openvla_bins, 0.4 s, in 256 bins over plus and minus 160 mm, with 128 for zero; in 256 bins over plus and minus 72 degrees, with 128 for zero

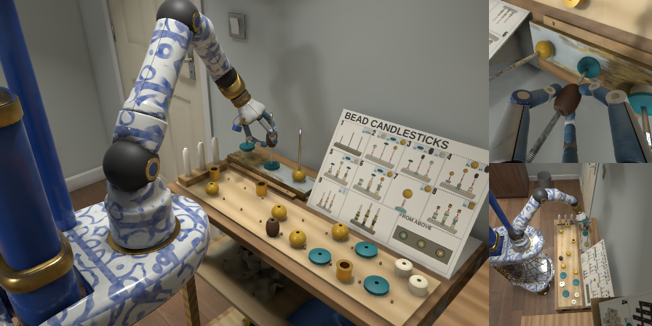R 83 -77 1303, 57 73 37, -38 -17 91, 33, tips 0 -25 147, 21 11 146, -22 12 147. Base. Camera 688, -4 -88 -47

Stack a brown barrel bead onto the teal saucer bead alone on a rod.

129 161 145 128 128 128 33 128 128 128 128 128 128 128 128 128 128 128 128
